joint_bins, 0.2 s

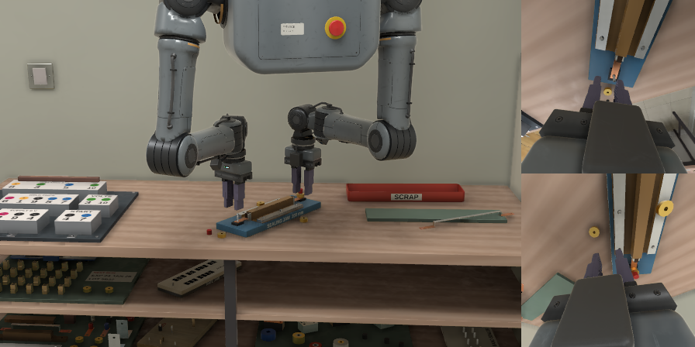R joints -10 0 -14 104 -28 -94 -90, 348 -117 85, 0 0 -100, 74 67 1, 28. L joints -13 11 -35 109 16 -92 -32, 288 96 78, 0 1 -100, -80 -60 -1, 27. Torso joints 635. Base. Camera -1661 488 713, 94 -23 -27, -24 -97 -1

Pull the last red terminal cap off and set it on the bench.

141 125 129 120 157 124 170 76 149 112 130 108 93 122 82 73 128 128 128 128
